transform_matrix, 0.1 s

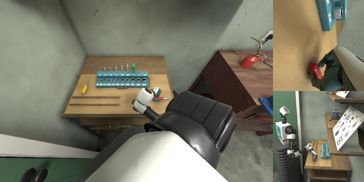R 205 -418 29, -50 -41 -76, 73 -67 -12, 9, tips 15 30 124, 15 64 125, 7 44 68, -10 40 60, -21 40 54. Base. Head -43 55. Camera 42 -52 659, 42 -38 -82, -68 -74 0
matrix: 0.459 0.735 -0.499 0.205 0.622 -0.667 -0.410 -0.418 -0.635 -0.122 -0.763 0.029; gripper: 0.009; thumb: 0.015 0.030 0.124; index: 0.015 0.064 0.125; middle: 0.007 0.044 0.068; ring: -0.010 0.040 0.060; little: -0.021 0.040 0.054
base: 0.000 0.000 0.000
head: -0.745 0.966

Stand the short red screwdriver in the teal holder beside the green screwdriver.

matrix: 0.458 0.735 -0.501 0.206 0.624 -0.667 -0.407 -0.418 -0.633 -0.126 -0.764 0.029; gripper: 0.000; thumb: 0.017 0.040 0.121; index: 0.017 0.055 0.122; middle: 0.007 0.044 0.064; ring: -0.010 0.041 0.057; little: -0.021 0.041 0.052
head: -0.744 0.964
